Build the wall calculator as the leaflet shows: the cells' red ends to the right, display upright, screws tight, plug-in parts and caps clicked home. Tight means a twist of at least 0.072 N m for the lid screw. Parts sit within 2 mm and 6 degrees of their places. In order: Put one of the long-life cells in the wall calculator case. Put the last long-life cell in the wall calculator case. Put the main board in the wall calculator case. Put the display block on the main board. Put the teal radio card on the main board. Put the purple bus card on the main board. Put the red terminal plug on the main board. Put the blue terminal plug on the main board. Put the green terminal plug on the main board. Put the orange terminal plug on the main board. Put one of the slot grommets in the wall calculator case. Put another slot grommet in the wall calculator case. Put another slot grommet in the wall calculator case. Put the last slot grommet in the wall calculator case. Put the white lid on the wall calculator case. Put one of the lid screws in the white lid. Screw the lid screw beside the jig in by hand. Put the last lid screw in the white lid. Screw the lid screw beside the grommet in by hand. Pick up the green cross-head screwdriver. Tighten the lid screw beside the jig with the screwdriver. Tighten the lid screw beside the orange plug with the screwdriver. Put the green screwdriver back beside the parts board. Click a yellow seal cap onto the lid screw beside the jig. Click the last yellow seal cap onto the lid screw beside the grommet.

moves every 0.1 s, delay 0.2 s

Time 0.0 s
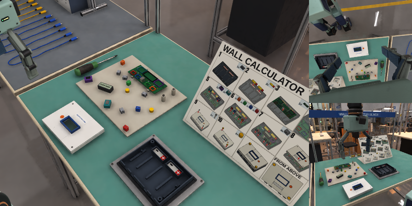C547 R410622400500600500423500564138e420538314

hold
R500497500
R500491500e500491500
R500482500e500482500
R500477500e500478500
R500475500e500479500
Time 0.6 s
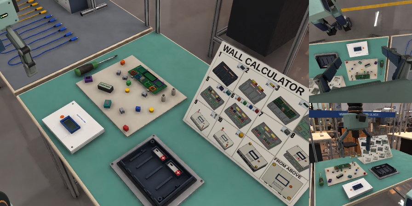C547 R410619400500600500423500564138e420537314

R500476500e500479500
R500480500e500480500
R500483500e500480500
R500489500e500482501
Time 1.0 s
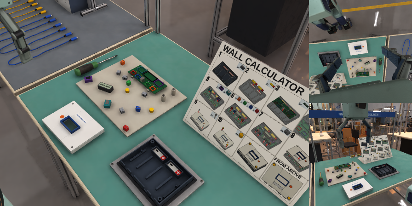C547 R410609400500600500423500564138e420528313

hold
hold
hold
hold
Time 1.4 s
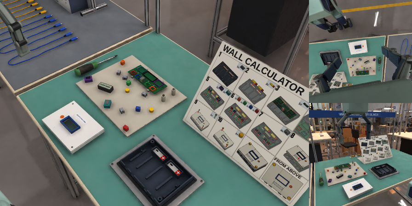C547 R410605400500600500423500564138e420521314

hold
hold
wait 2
Re504500501
hold
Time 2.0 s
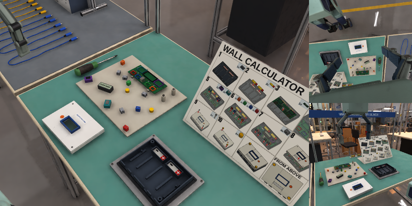C547 R410605400500600500423500564138e420521314

hold
hold
hold
hold
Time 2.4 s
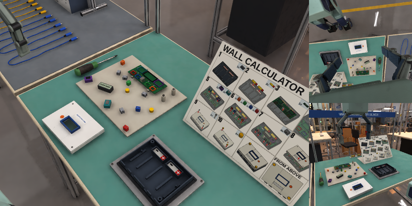C547 R410605400500600500423500564138e421521314

hold
B503503498
B508508495
B513515492
B519521489
B523525486
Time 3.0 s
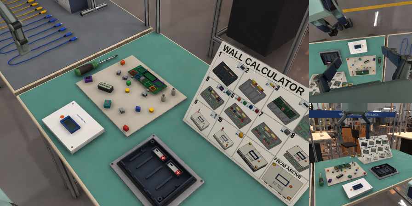C547 R411605402500600500424500565138e421521316

B528529483
B530532481
B532534480
B532534480
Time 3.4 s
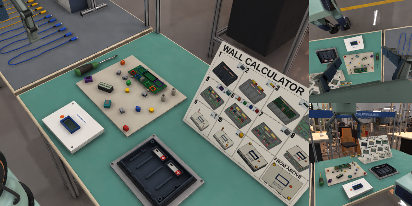C547 R414605416500600500426500568138e421521330

B532533481
B531532481
B527529483
B523525485
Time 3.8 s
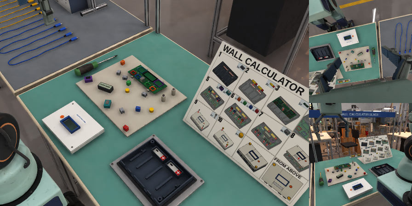C547 R419605437500600500431500572138e421521350

B519520488
B513514492
B507508496
hold
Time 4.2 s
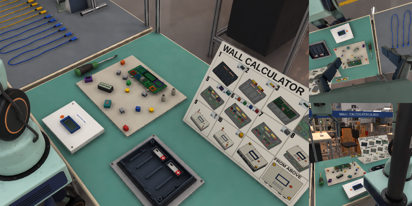C547 R424605452500600499434500575138e422521365

hold
hold
hold
hold
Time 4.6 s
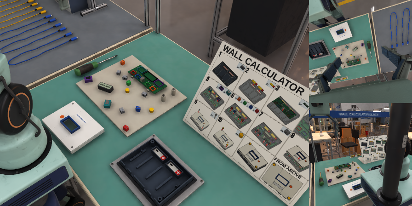C547 R425605454500600500435500576138e422521368

R506503501500500500460
R514506502500500500460
R526512504500500500460
R537516506501500499460
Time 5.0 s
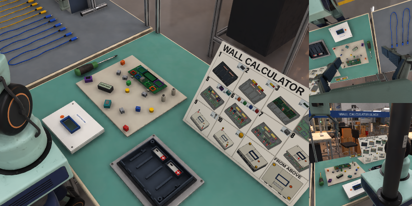C547 R426605454500600500434500576138e422521368

R545519506501500499460
R547520506501500499460
R547521506501501499468
R547521507501501498500
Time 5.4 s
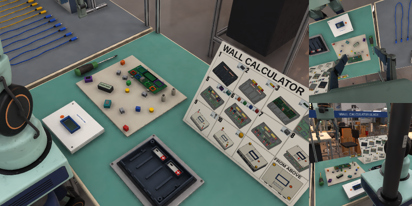C547 R440612457501600500434500575094e425522372

R548521506501500498500
R547521506
R548521505501500499500
R548521505502500498500
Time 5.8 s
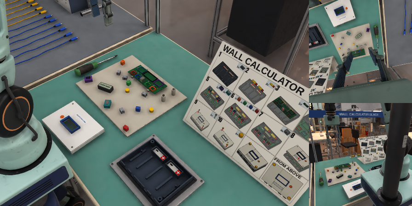C547 R461621459502600501435500576062e431525379

R548521504
R547521504
R547521504501500498500
R549522503
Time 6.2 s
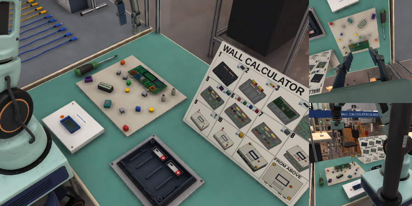C547 R482630461503600502435500576062e440530388

R548521503501500498500
R548521503
R547521501502500498500
R548521500
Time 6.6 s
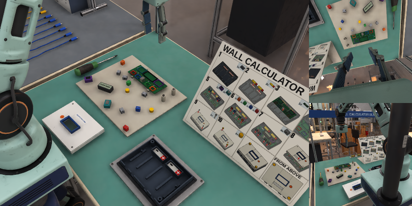C547 R503640463504600503435500576062e452537395

R548521499
R548521499501501498500
R547521499
R547520498502500498500
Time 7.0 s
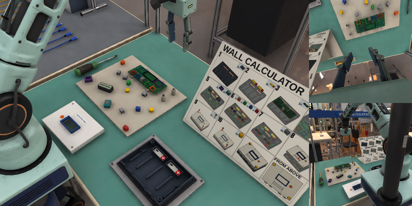C547 R524649463505600504435500576062e464548400

R548522497
R547522497
R544525498501500498500
R541528499
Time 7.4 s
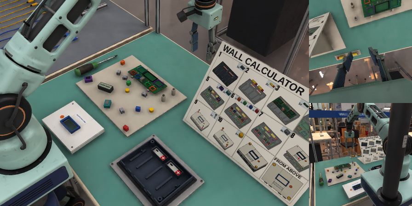C547 R545658462506600506435500576062e477562403

R531530499
R519528500
R509521501501500498500
R503513501
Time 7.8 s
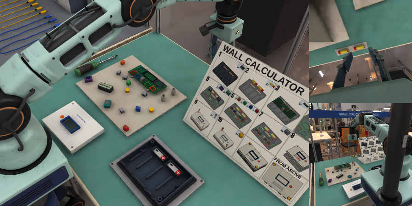C547 R562670461507600506435500576062e488583404

R500506500
R500502500
hold
hold
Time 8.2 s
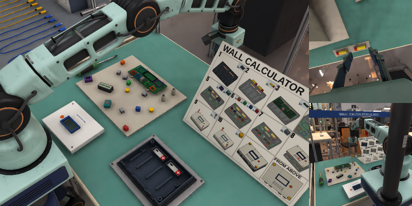C547 R564677461509599507435500576062e490587405

hold
R500504500
R501509500
R502517500
R503521500
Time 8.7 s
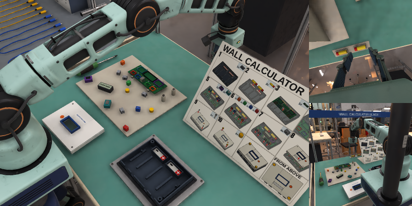C547 R564678461509599507435500576062e490587405

R502521500
R501517501
R500512500
R499507500
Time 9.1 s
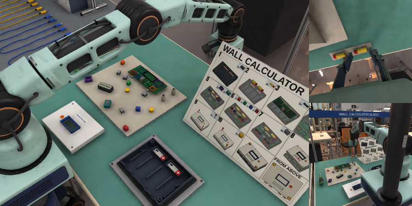C547 R565686461509599507435500576062e491593405

R500503500
hold
hold
R500499500500500501478
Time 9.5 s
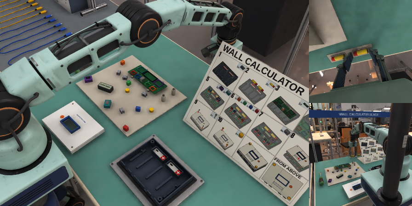C547 R565689461509599507435500576062e491595405

hold
hold
hold
hold
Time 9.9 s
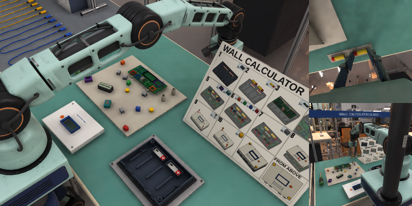C547 R565689461508599507435500576050e492596405

hold
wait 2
R500494500
R499486501
R495472503
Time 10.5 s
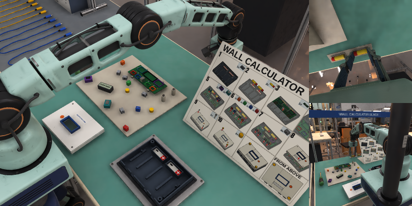C547 R565689461508599507435500576049e491596405

R489463505
R477464511
R465474517
R457486521
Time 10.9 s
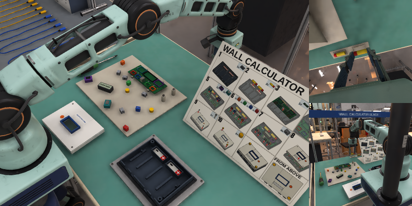C547 R563678463508599508435500576049e489587405

R453494519
R452499510
R451499498
R458499480
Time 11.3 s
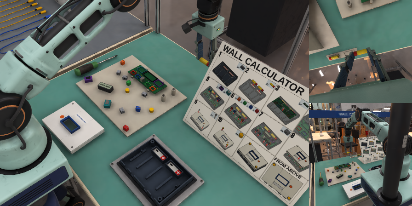C547 R545671471509599507435500576049e479572409

R465499466
R474500457
R481500452
R486501449
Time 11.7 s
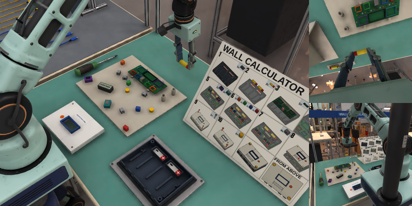C547 R527671464509599508435500576049e468555404

R490501447499501501500
R493500447
R495500448
R497500448
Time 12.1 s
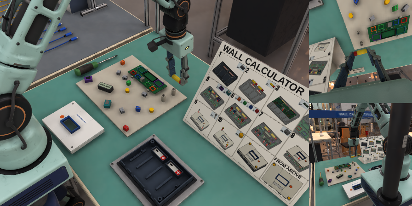C547 R520671442509599508435500576049e465543393

R498500447
R498500448
R498500447
R498500448
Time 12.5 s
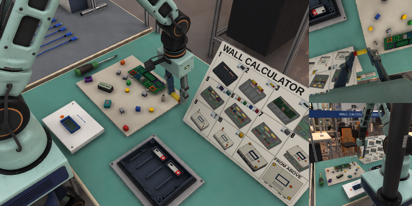C547 R518671419509599508435500576049e463536381

R498500448
R498500447
R498500448
R498502448
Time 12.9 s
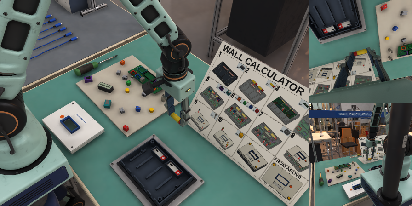C547 R518671396508599508435500576049e462532369

R497505450
R496510458
R496513469
R497514481
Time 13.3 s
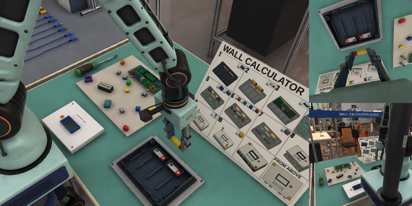C547 R517672374508599508435500576049e462530358

R498511491
R498506498
hold
hold
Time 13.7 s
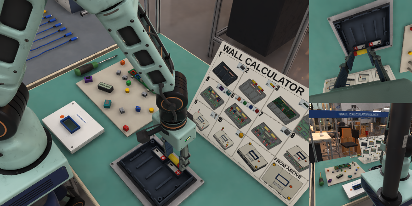C547 R515677365508599507436500576049e465532353

hold
hold
R499504498
R498508497500499501500
R498509497
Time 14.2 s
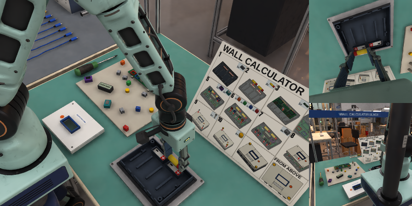C547 R515678365508599507436500576049e466532354

R500508498
R500508500
R500507500
R500506500
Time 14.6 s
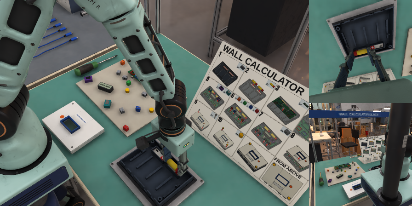C547 R515682364507599507435499576049e469534353

R499505500
hold
hold
hold
R500500500
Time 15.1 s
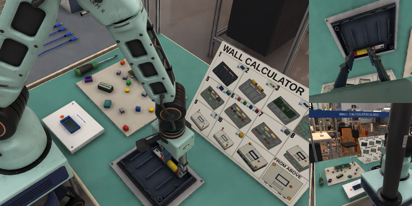C547 R515683364507599507435499576049e471535353

R501497500
hold
R500497500
hold
hold
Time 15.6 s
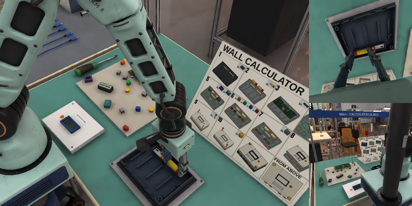C547 R515683364507599507435499576049e470535353

hold
R500503500
R500506500
hold
hold
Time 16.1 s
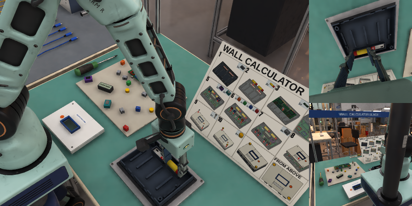C547 R515683364508599507435499576049e470535353

R500501500
R500500500500500500515
R500499500500500500506
hold
hold
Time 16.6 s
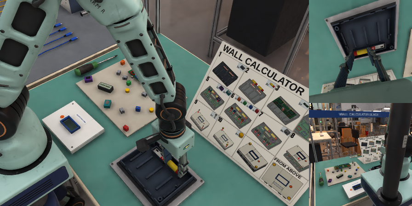C547 R515683364508599507435499576051e471535353

R500499500
R500492500
R500484501500501500506
R498481510500507500500
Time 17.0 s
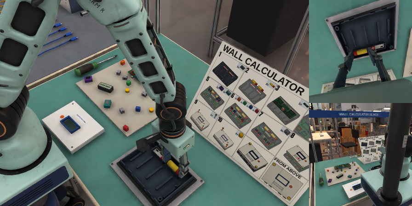C547 R515683364507599507435499576055e470535353

R497482521501514501500
R497487528501517501500
R497493531502518501500
R496497532502518502500
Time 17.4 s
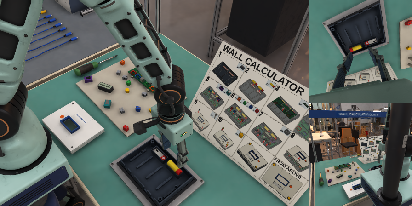C547 R514675370508599507446498584061e463531356

R496499532502518502500
R496500533502519501500
R496500533502519501500
R496499533502518501500
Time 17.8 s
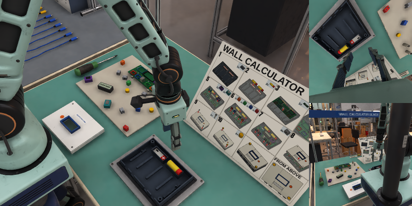C547 R512673384507599507471495596061e460530365

R496499532501518501500
R496499532501519501500
R496499533502519501500
R496499533502518501500
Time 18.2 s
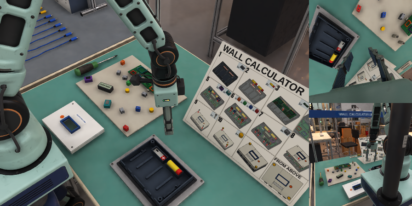C547 R510673398508599506499494600061e458531375

R496499533502518501500
R496500532502518501500
R498500533502519501500
R500500533502518501500
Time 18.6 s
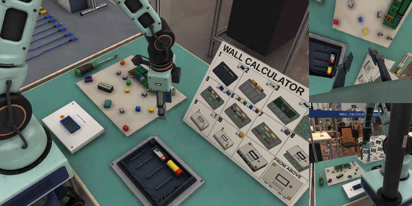C547 R509673412508599507527492596061e455533384

R501500533502518501500
R503499533502518501500
R505500532503518501500
R508500532503519501500
